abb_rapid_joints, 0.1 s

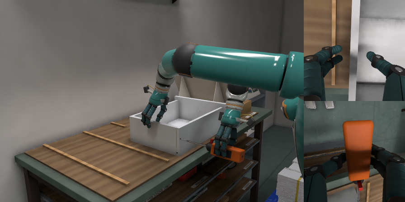R joints 96 30 -79 112 77 -67 14, 344 105 77, 1 33 -94, 1 94 33, 35, tips 0 -21 143, 12 31 148, -12 31 148. L joints 109 40 -94 67 -90 63 -39, 670 107 126, 34 -1 -94, -2 -100 0, 50, tips 0 34 145, 12 -33 146, -12 -33 147. Torso joints 454. Base. Camera -44 943 480, 63 -74 -24, -76 -65 -3
T_ROB_R: MoveAbsJ [95.8,30.2,-79.0,111.9,77.0,-66.7,13.7], vmax, fine, tool0;
T_ROB_R: g_MoveTo 35.0;
T_ROB_R: Set_thumb [0.0,-21.2,142.7];
T_ROB_R: Set_index [11.5,31.0,147.7];
T_ROB_R: Set_middle [-11.5,30.7,147.6];
T_ROB_L: MoveAbsJ [108.6,40.0,-94.4,66.6,-90.2,63.0,-39.0], vmax, fine, tool0;
T_ROB_L: g_MoveTo 49.8;
T_ROB_L: Set_thumb [0.0,34.0,145.3];
T_ROB_L: Set_index [11.5,-33.2,146.5];
T_ROB_L: Set_middle [-11.5,-32.6,146.6];
Set_torso [454.0];
Set_base [0.0,0.0,0.0];

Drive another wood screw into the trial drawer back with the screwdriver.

T_ROB_R: MoveAbsJ [95.8,30.3,-78.9,111.9,77.1,-66.7,13.6], vmax, fine, tool0;
T_ROB_R: g_MoveTo 20.4;
T_ROB_R: Set_thumb [0.0,10.5,124.9];
T_ROB_R: Set_index [11.5,1.6,138.5];
T_ROB_R: Set_middle [-11.5,1.5,137.6];
T_ROB_L: MoveAbsJ [106.9,39.2,-94.9,66.3,-91.3,61.3,-38.3], vmax, fine, tool0;
T_ROB_L: g_MoveTo 49.6;
T_ROB_L: Set_thumb [0.0,34.0,145.5];
T_ROB_L: Set_index [11.5,-33.3,146.4];
T_ROB_L: Set_middle [-11.5,-32.9,146.2];
